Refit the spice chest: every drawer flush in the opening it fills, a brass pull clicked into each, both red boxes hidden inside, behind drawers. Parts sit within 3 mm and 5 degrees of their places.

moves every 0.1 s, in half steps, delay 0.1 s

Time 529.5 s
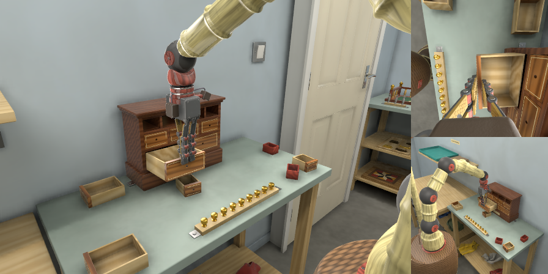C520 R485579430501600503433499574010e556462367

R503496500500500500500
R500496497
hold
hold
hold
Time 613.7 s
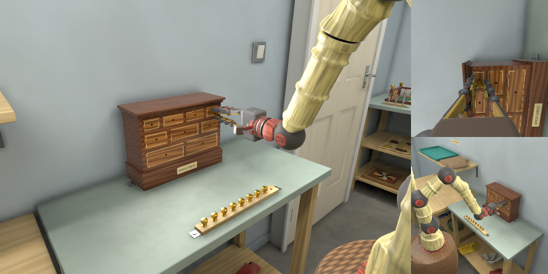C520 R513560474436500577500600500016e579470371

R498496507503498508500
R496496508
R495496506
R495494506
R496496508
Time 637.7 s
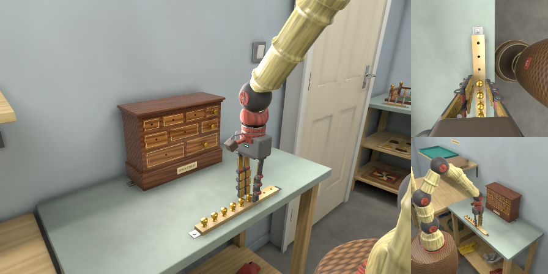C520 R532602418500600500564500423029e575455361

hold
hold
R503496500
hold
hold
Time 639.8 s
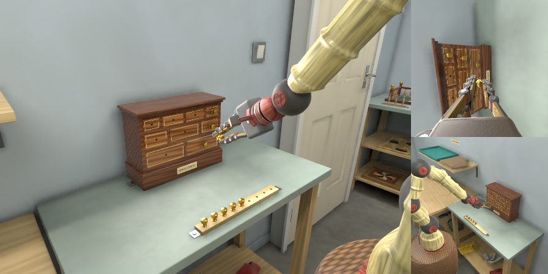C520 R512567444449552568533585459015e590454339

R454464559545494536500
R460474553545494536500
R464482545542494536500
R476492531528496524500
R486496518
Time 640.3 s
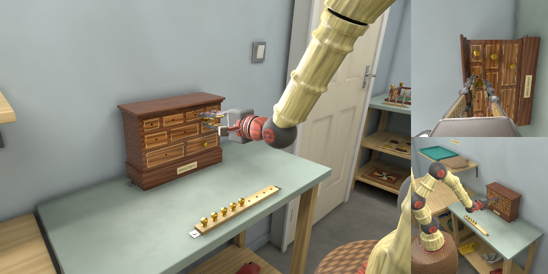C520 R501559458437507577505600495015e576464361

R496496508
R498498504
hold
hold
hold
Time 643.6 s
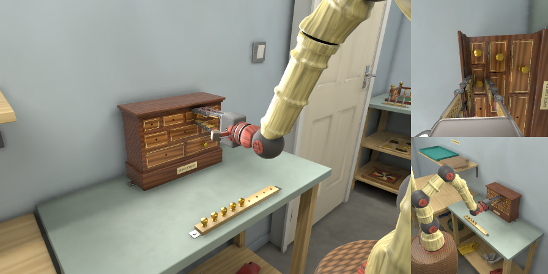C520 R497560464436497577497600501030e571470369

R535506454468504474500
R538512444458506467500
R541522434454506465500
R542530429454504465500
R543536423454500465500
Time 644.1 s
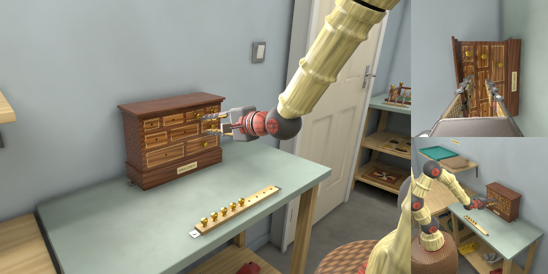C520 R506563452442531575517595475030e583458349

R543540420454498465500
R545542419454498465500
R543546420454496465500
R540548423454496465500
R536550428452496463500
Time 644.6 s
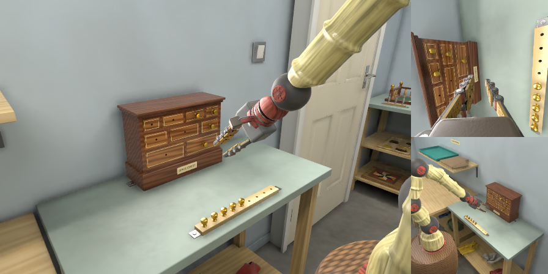C520 R516574432457572554544569442030e593451335

R533552433454496462500
R527552442455496464500
R524550452455496464500
R518548464455498464500
R512546476458498464500
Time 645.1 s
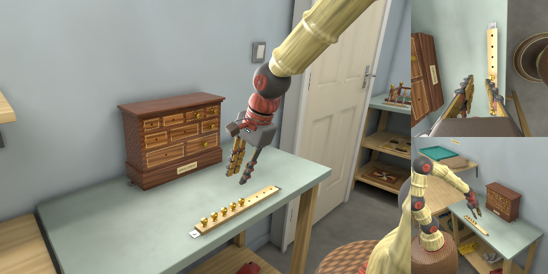C520 R524587416483597520561526425030e587450343

R507536490472500476500
R505526496488500491500
hold
hold
hold
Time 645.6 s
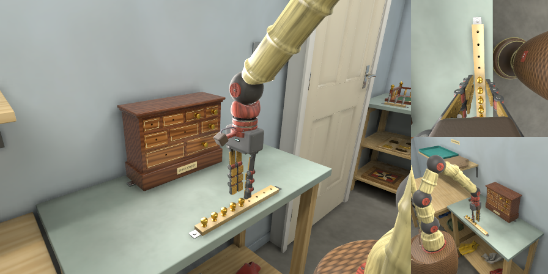C520 R526596413500600500564500423030e576453356

hold
hold
hold
R502512499
R502526499
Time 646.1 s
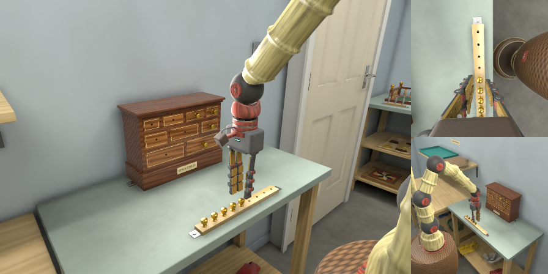C520 R525596413500600500564500423030e575453356

R502530499
R502522499500500500478
R503514498
R503508498
hold
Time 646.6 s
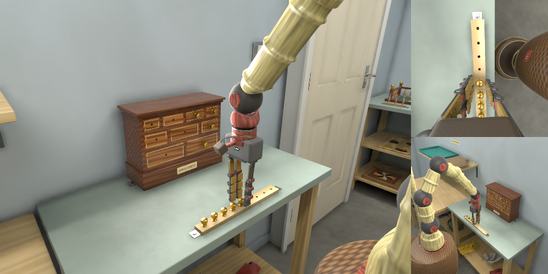C520 R525602413500600500564500423030e572455360

hold
hold
hold
R503484500
R501470502502500503500
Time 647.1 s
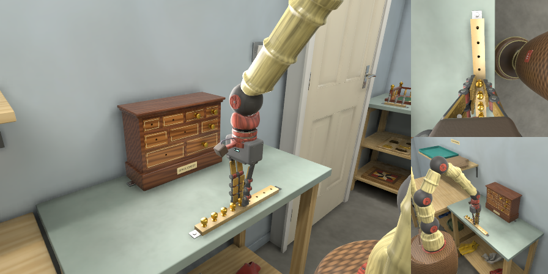C520 R525603413500600500564500423016e572455360

R496452505516500515500
R493444510533500528500
R484440519542500536500
R474442529542500536500
R465448544542498536500
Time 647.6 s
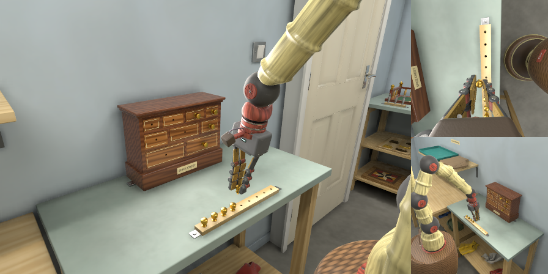C520 R524592415484597518562524425015e584451346

R458454551542498536500
R456458555543500538500
R452458559545500536500
R448462561545500536500
R447466562545498536500
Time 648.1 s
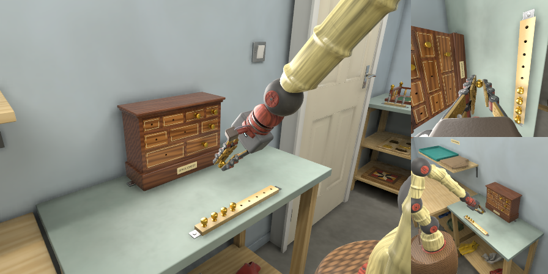C520 R513581428457575550548567443015e590453339

R448470564543500538500
R448472564543500538500
R450478560545500536500
R453482558545500536500
R458486551545502536500
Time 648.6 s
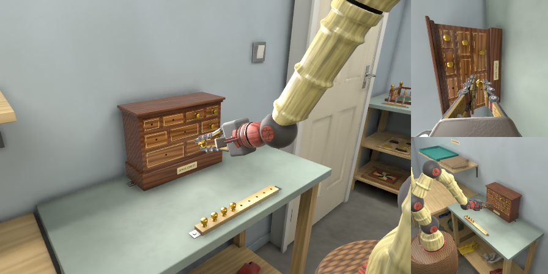C520 R499574444439535571522594473015e578461353

R464488545541502534500
R477494530527502522500
R489498518513500510500
R494496509
R498498504
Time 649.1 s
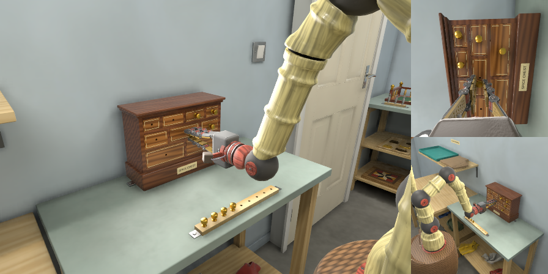C520 R490572453436500576500600500015e564475369

R498498504
hold
hold
hold
hold
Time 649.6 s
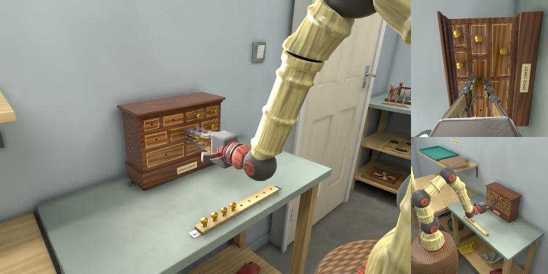C520 R490572454435500576500600500015e563476370

R501496502501502502500
R499498506504502505500
R499500508505502506500
R499500508
R497498510
R496496508
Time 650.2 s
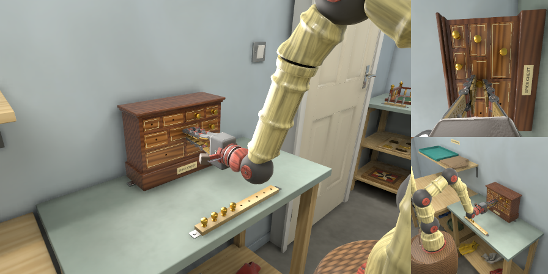C520 R489573456436496577497600502015e561479372

R496496508
R496496508
R495496506
R498496504
hold
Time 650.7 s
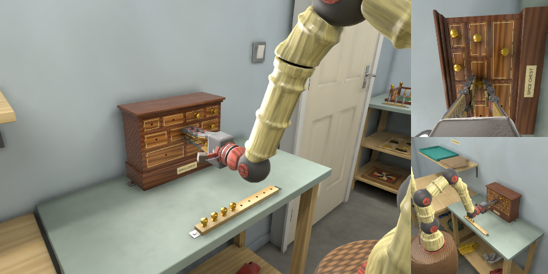C520 R487573458436496577497600502015e560479373

hold
R501496502498500501514
hold
hold
hold
hold
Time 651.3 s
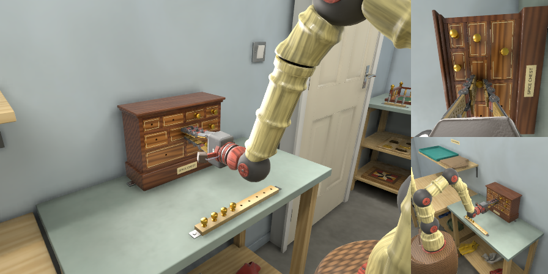C520 R487573458436497577497600502018e560479373

hold
hold
R503496498
R505496496
R507496492
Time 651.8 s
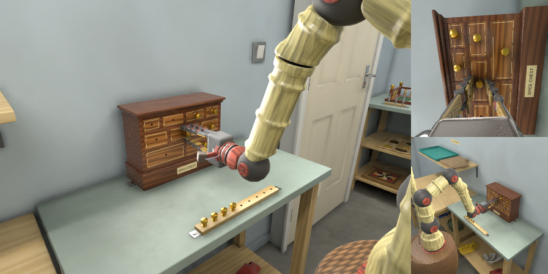C520 R487572458436497577497600502030e560479373

R516498481
R526500471499500498500
R533502460483498488500
R535502454466498475500
R539502446456498468500
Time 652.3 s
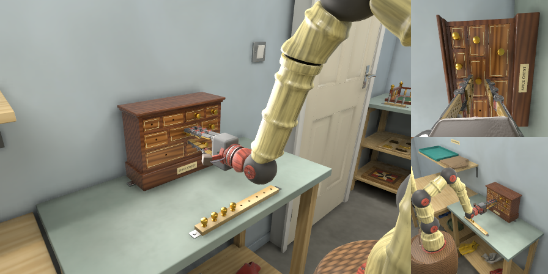C520 R491574453436502577500600498030e564476369

R542510436454498465500
R545514429452496463500
R545518426452496463500
R548518424454498465500
R547522422455498464500
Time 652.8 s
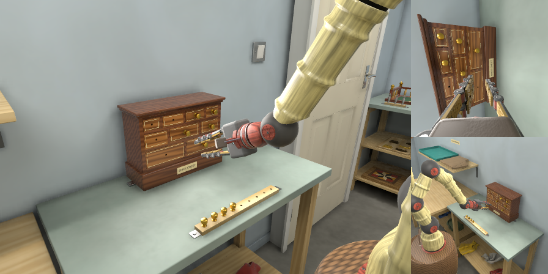C520 R501576437442548565529587461030e583457347

R544524422454496462500
R543524423454498462500
R542528429456498461500
R537530435456498461500
R531534444456498461500
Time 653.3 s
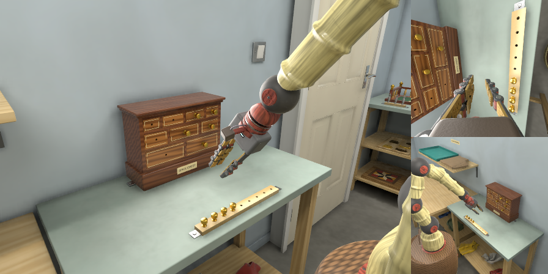C520 R512582420460582542551558436030e591452338

R525536454457500460500
R519538466457500460500
R513536478461502462500
R507532490474500475500
R504524495
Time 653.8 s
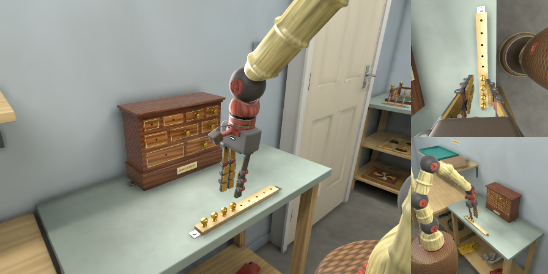C520 R519593408495600505563507423030e578452351

R503510498497500500500
R503500498
hold
hold
hold
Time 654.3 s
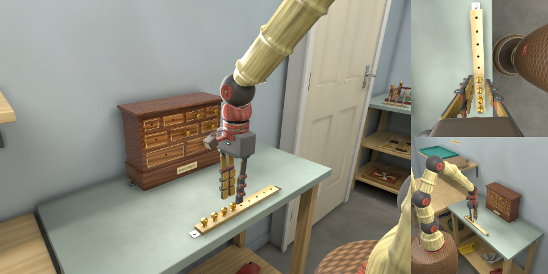C520 R519596407500600500563500423030e574454355

hold
R503510500
R504524499
R504528499
R502520499500500500478
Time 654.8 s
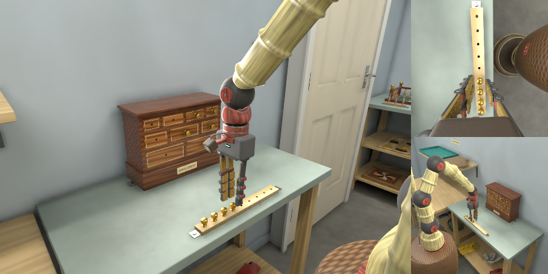C520 R519599407500600500564500423030e572454356

R502512499
R502508499
hold
hold
hold
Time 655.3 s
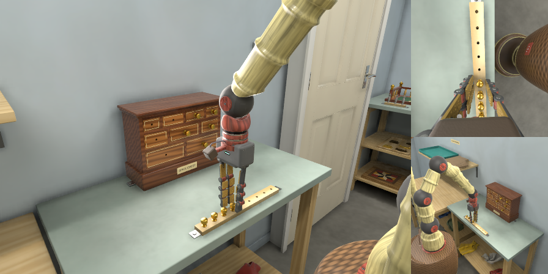C520 R519603407500600500564500423028e570456358

hold
hold
hold
hold
hold
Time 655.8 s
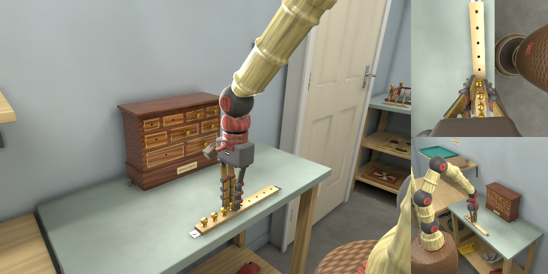C520 R519603407500600500564500423016e570456358

R502484499
R503470500504500502500
R498450504516498515500
R492440509530496530500
R482430519539496538500
R474430529540498540500
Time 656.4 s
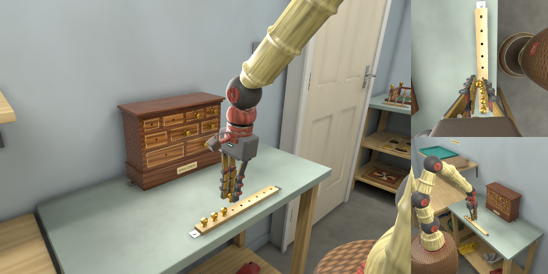C520 R518595409490599510564514424016e579452349

R463432540540498540500
R456436548540496537500
R450436553542496539500
R446438555542496539500
R446438558542498539500
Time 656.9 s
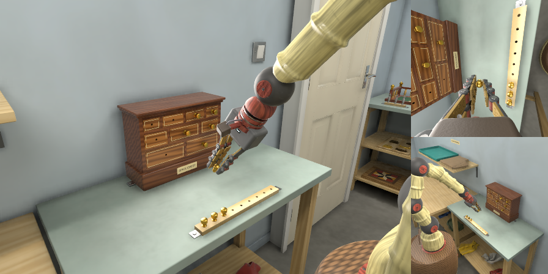C520 R508578419458581541553559439015e592451336

R444442559543498538500
R444448562543500538500
R444454562543502538500
R447460560543506538500
R452466556546508538500
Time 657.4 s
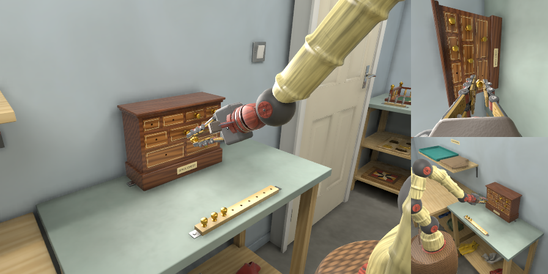C520 R493565434437544564529590467015e587455342

R457474550546510535500
R464482545542510533500
R476490531528506521500
R486496518513502510500
R496496508
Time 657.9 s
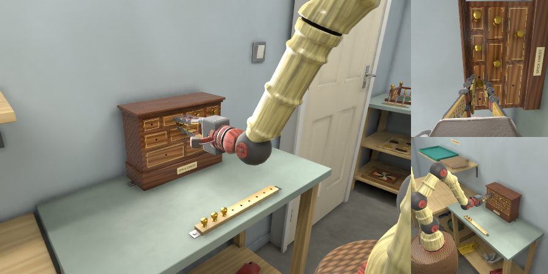C520 R483559446435502576501600499015e568467358

R499496506
hold
Re497510500
R500498500
hold
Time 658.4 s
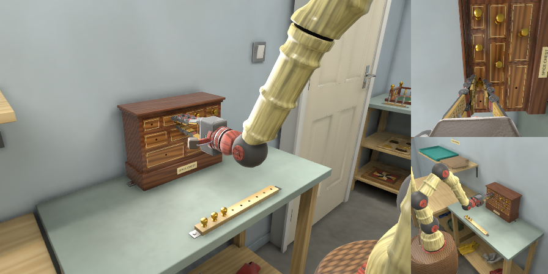C520 R482559447435500576500600500015e566468359

hold
hold
R503498500501502502500
R504500505502502503500
R500502507504500505500
R497500510
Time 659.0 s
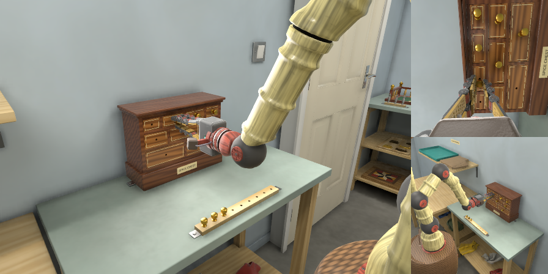C520 R481559447436499577499600501015e566469360

R496498508
R496494508
R496494508
R493494510
R491494514
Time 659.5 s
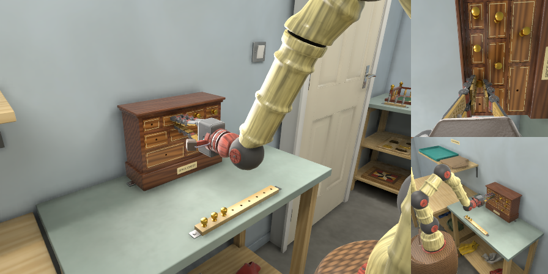C520 R480560449436498577498600501015e564471362

R503496500
hold
hold
hold
hold
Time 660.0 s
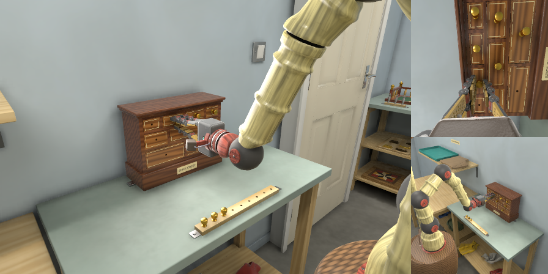C520 R480561450436497577498600501015e564471362

hold
R508494491
R514494485
R512494486
hold
